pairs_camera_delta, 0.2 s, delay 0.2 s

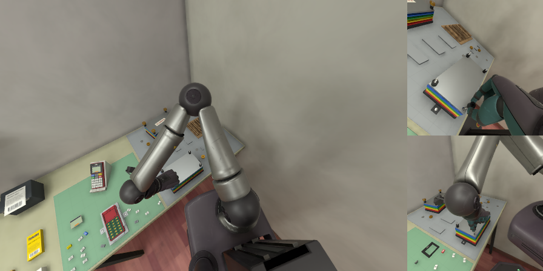R -158 230 656, 0 61 80, 68 -58 44, 3, tips 15 33 124, 16 57 126, 6 45 63, -10 43 56, -22 42 51. Base. Camera 1637, 0 -61 -80

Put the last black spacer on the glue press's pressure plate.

position x=+0 y=+7 z=+8 rotation rx=+0.0 ry=-0.1 rz=+0.1 grip=-3 thumb thumb_x=+2 thumb_y=+13 thumb_z=-4 index index_x=+2 index_y=-12 index_z=-4 middle middle_x=+0 middle_y=+0 middle_z=+0 ring ring_x=+0 ring_y=+0 ring_z=+0 little little_x=+0 little_y=+0 little_z=+0
